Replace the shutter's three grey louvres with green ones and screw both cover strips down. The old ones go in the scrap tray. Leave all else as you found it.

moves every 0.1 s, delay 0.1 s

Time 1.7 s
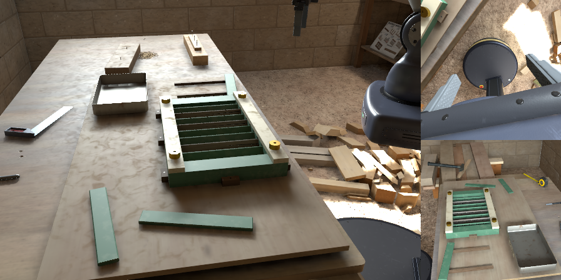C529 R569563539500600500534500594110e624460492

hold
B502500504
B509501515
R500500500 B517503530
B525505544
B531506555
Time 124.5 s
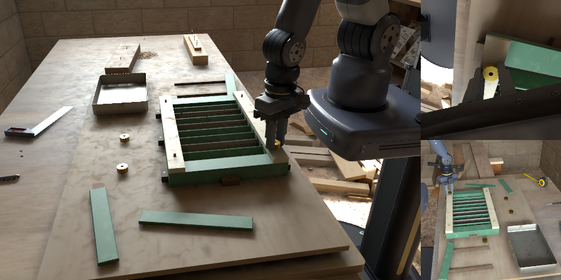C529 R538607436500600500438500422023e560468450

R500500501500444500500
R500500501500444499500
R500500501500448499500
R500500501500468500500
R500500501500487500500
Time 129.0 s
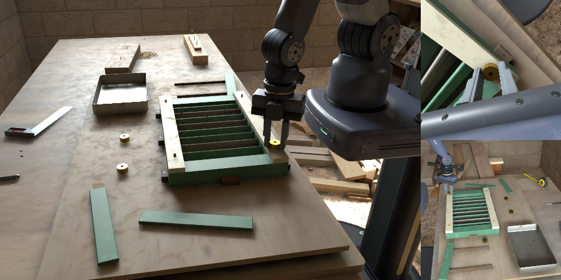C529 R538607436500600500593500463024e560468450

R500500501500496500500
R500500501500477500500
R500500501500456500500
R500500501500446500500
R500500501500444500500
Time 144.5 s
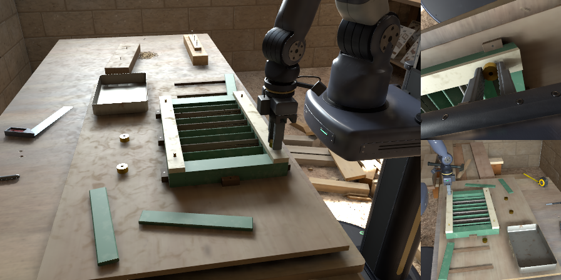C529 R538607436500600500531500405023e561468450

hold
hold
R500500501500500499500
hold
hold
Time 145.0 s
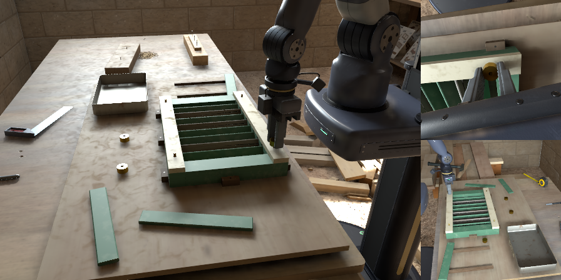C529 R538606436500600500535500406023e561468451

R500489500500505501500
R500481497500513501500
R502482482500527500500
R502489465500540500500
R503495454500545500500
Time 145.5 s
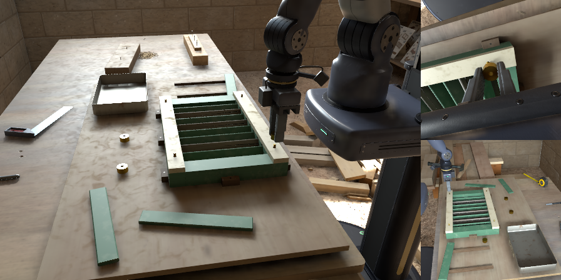C529 R538600431500600500506500400023e568465451

R504499451499545500500
R504500451499544500500
R503501452500544500500
R503501451500545500500
R503503454499544500500
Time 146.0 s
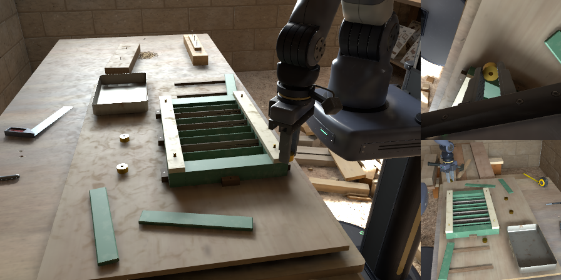C529 R540599405500600501430500428023e568469437

R503514461499547500500
R502526472499548500500
R501537486499546500500
R500540497500540500500
R500534501500527500500
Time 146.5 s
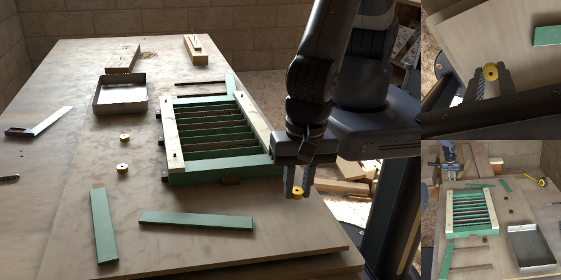C529 R542612389500600500400500504023e562481421

R500523501499513501517
R500510501
R501503502500500500500
R501500501
hold
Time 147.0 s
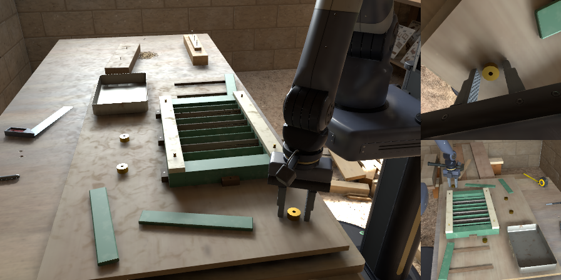C529 R542620389500600500403500523040e560485418

hold
R500487501
R500472502500498500512
R500459505500496500500
R499454510500495500500
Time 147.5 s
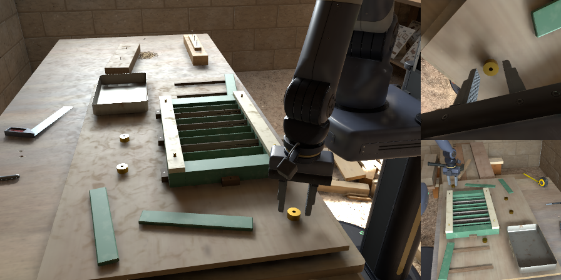C529 R542613389500600500402500521040e564478424

R497464526500494500500
R496480543500493500500
R495492552500494500500
R494497554500494500500
R494499555500494500500
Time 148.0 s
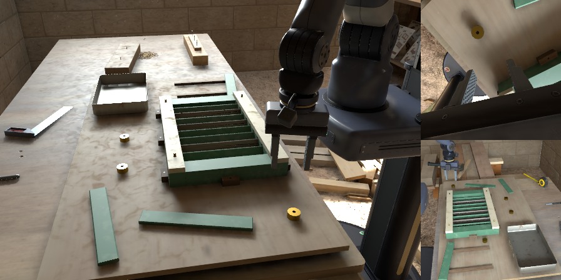C529 R539600408500600500400500510052e568468442

R494500555500494500500
R494500555501495500500
R494500554501495500500
R495500553501494500500
R495500554501494500500
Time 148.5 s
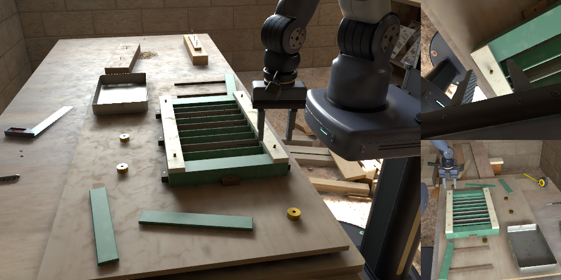C529 R536600437500600499400500499052e567464457

R494500555500494500500
R493500555500494500500
R493500555501494501500
R495502551501495501500
R496508542501495500500
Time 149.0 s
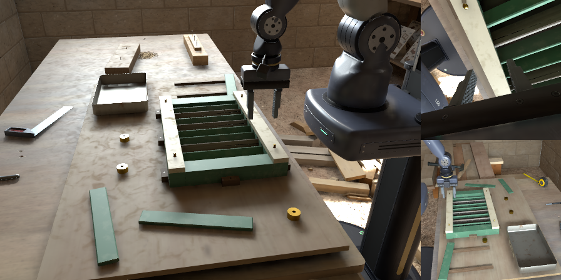C529 R533600466500600499401500488052e565463470

R496513529501496500500
R497510515501497500500
R499504505
hold
hold
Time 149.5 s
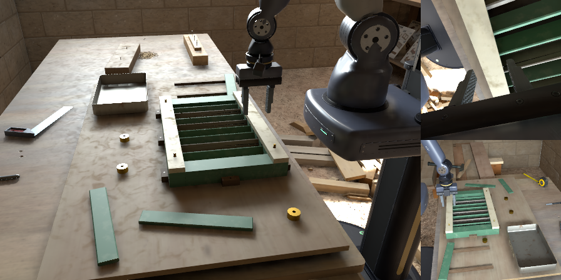C529 R531604476500600499402500483052e560466474

hold
hold
R500500500
hold
R500500500
R500500500
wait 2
R500507500
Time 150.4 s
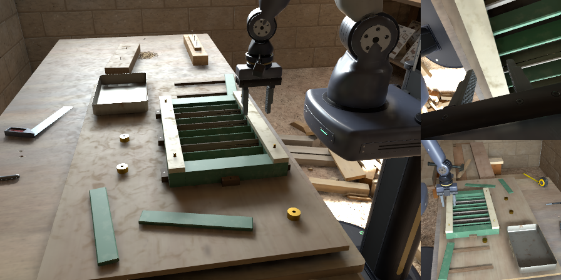C529 R531604476500600500402500483052e559466474

R500514500
R500517500
R500514501
R501508501
hold
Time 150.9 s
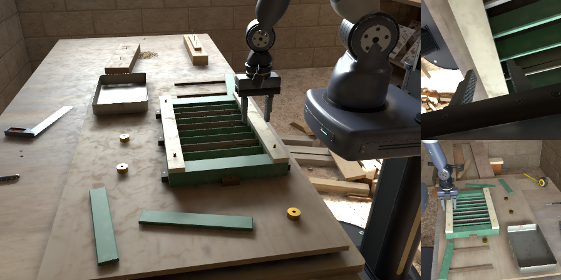C529 R531611476500600500402500483052e550470475

R500500500
R500500500500500500460
R500500500500500500460
R500499500500500500460
R500499500500500500463
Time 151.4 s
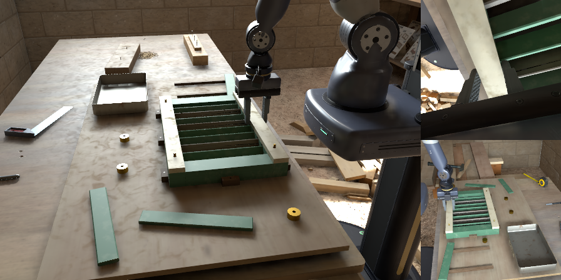C529 R531611476500600500401500483035e550470475

hold
hold
R501491501
R501482500
R501474499500495500500
R500471496500490500500
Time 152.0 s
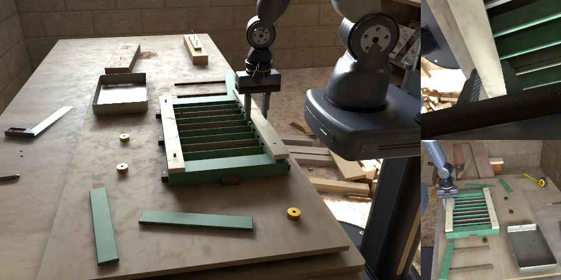C529 R531606476500600500402500482035e559466474

R499477481500482500500
R498485464500476500500
R497494454500474500500
R497498450499473500500
R497500449499474500500
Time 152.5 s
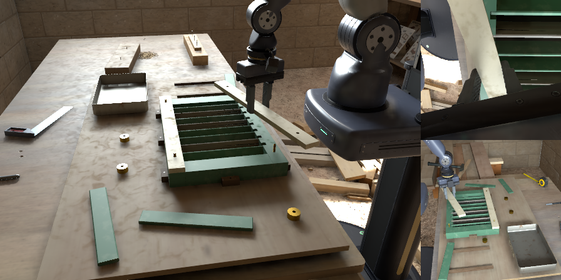C529 R530597460500600501416500445035e567463465

R497500448499474500500
R498500448499474500500
R498501448499474500500
R497501449499474499500
R497500449499474499500
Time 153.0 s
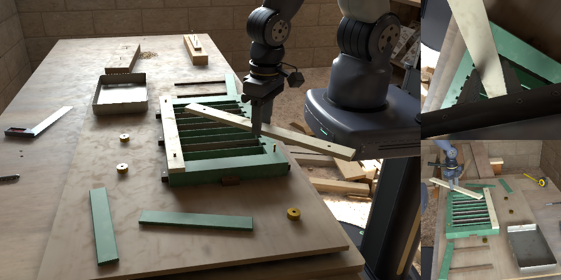C529 R529597432500600501452501412035e565466452

R497500448499474500500
R497504449499475500500
R497517457499478500500
R498531468499484500500
R499542482499491500500
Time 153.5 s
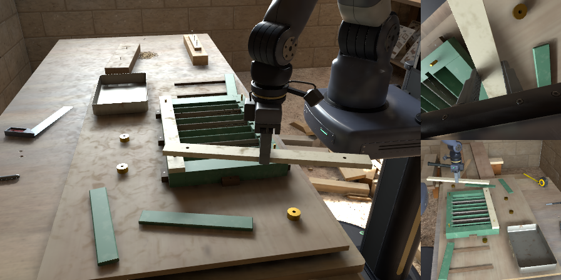C529 R528602406500600501495501400035e559474436

R500546494
R500537501
R500523502499500500513
R500511502
R500503501
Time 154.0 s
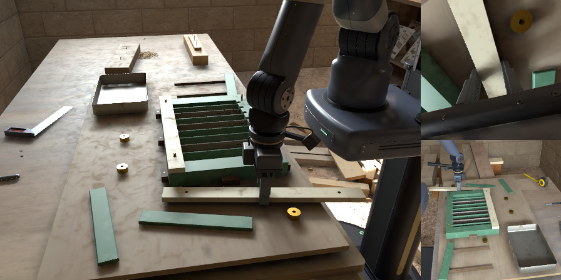C529 R528620403500600500500500400043e550484427

hold
hold
R501500501
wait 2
R500488501500502500500
R500474501500505500504
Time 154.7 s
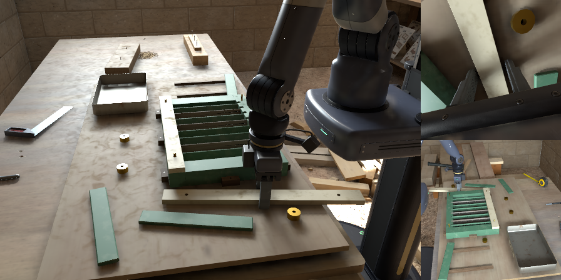C529 R528619403500600500499500400048e551483428

R499461503500512500500
R496455507500519500500
R486465519500522500500
R475479530501523500500
R468490538501523499500
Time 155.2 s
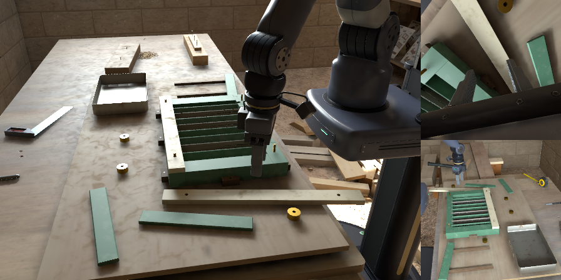C529 R522601410500600500466500406052e558472441

R467497539500521500500
R467499540500520500500
R466500539500519500500
R466500539501519501500
R466500540501520501500
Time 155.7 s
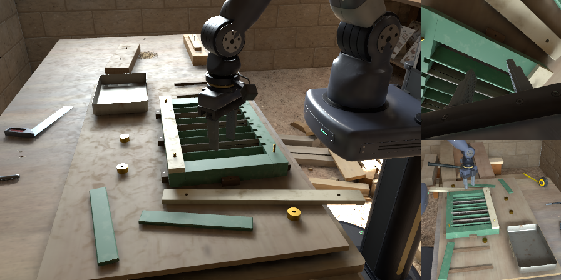C529 R503600431500600500433500425052e549473452

R468500540500520500500
R467500540500520500500
R466500540501520501500
R467500539501519501500
R467500539500520500500
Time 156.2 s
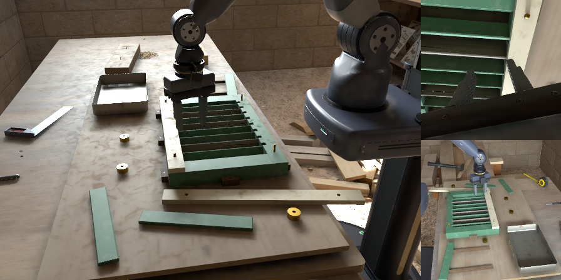C529 R485600452500600500411500455052e539478462

R469502537500520500500
R475507530501518501500
R484512521501515501500
R492509510
R498503503500502500500
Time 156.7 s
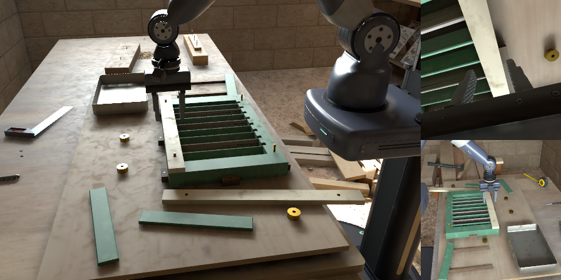C529 R473604466500600500402500482052e531484469

hold
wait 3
R501499500
R501498500
hold
R501499500
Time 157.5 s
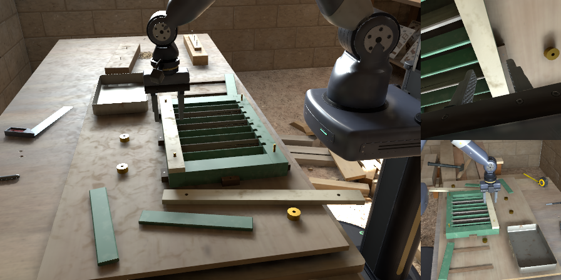C529 R473603466500600500402500483052e531484469

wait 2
R501507500
R501514500
R501516500
R501514501
R501508501
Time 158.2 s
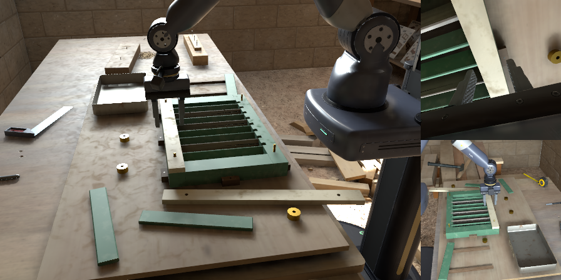C529 R473609466500600500402500483052e528487469

hold
hold
R501499500500500500460
R501499500500500500460
R501499500500500500460
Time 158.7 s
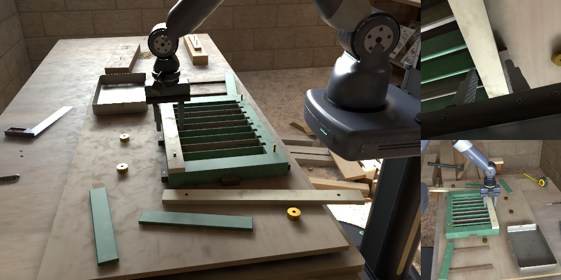C529 R473611466500600500402500483038e528488469

R501499500500500500461
hold
hold
R500499501
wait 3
R501490500
R501481500
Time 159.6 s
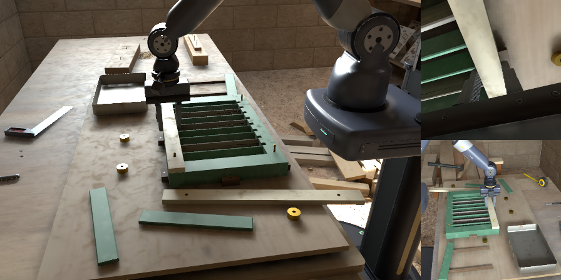C529 R473610466501600500402500483035e529487469

R499472499
R495470496
R481477486
R467490477
R464511475
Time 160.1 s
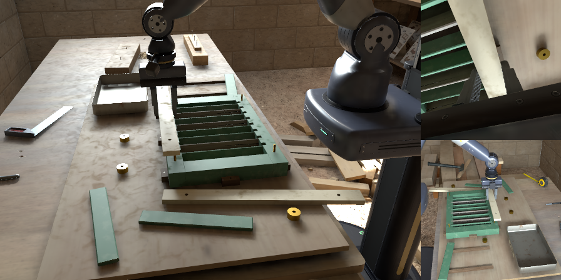C529 R467598461500600500402500483035e530486466

R471527479500500501500
R484540488
R495545496
R500538501
R501524501500500500513
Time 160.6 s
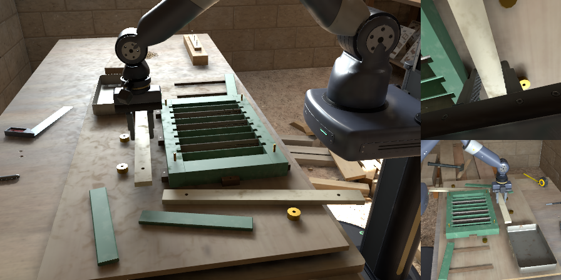C529 R457616454500600500402500483035e518501462

R501511501
R501503501
hold
hold
hold
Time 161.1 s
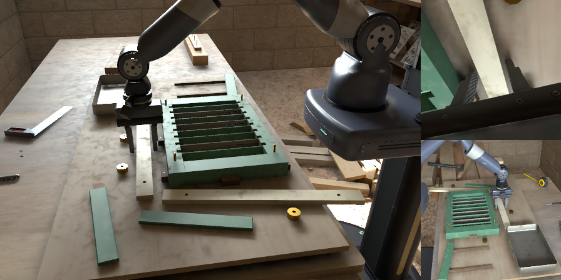C529 R457620454500600500402500483048e517503462

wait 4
R501487501498504500500
R502474500496509500472
R507463499492519498500
R515462498488530495500
R530471499485536492500
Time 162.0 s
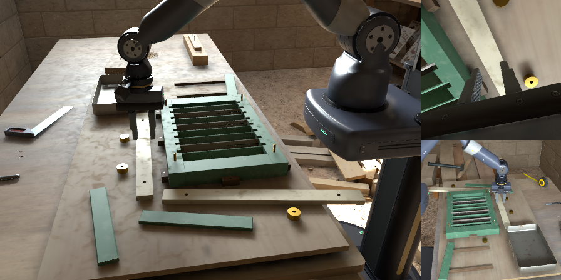C529 R460607454502599489401503510024e523494466

R543483499485536491500
R551491500486534489500
R552494501486532487500
R553496501487532485500
R552497501488531483500
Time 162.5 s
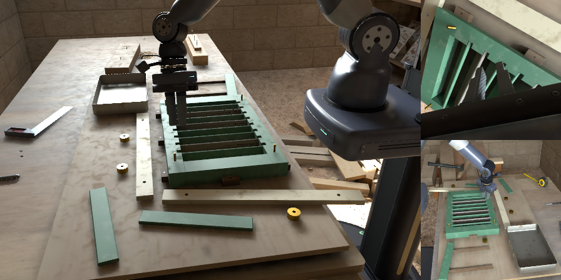C529 R485602454506592461429532562020e534482474

R551500501487531481500
R545505501487530480500
R531513500489526481500
R517519499491520483500
R507514499495511489500
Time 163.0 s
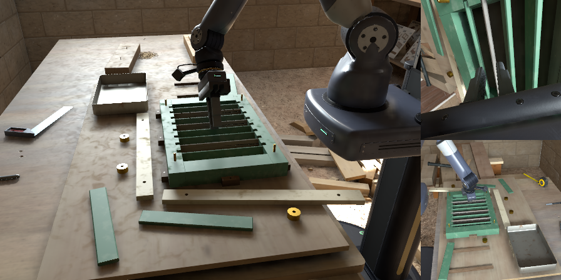C529 R505606454510578438483563576020e533484484

R502505500
hold
hold
R502506495
R503513489
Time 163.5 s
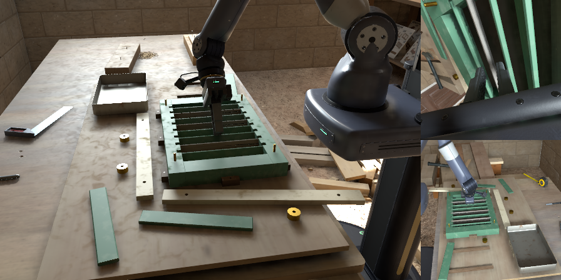C529 R505609453511577437487564576020e531486484

R503516487
R503514489
R502508493
R501502498
hold
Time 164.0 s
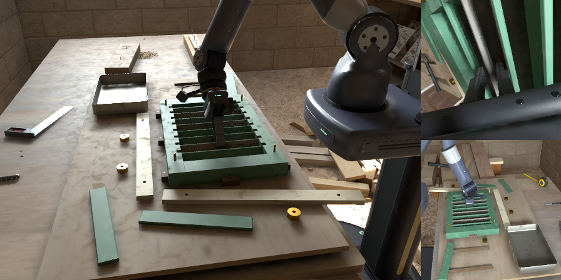C529 R506615448511577437487564576020e527490481

R500499501500500500480
hold
hold
R501500500
hold
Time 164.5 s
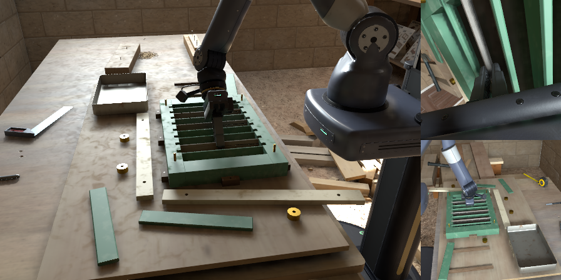C529 R506615448511577437487564576006e527490481

hold
R500491507
R498482515
R497476519500501500500
R496472521500503500500
R489469524500511500500
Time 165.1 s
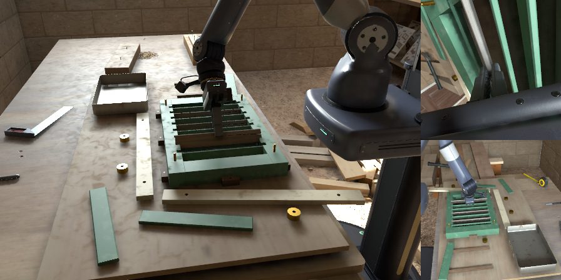C529 R505607455510577437487564576006e534483485

R480469528499518500500
R470479532499520500500
R462491534499519500500
R458498535499519500500
R457499537500519501500
